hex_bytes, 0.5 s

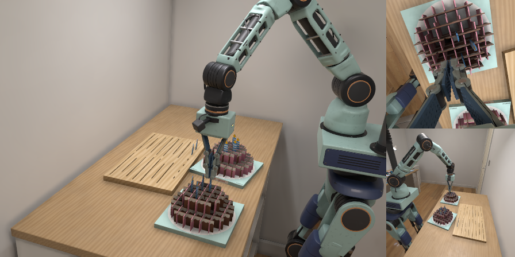R 84 518 960, 0 100 0, -93 0 36, 1. Base. Camera 669, 2 37 93, 100 -6 0

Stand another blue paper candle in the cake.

80380383E800800800FFF800800800
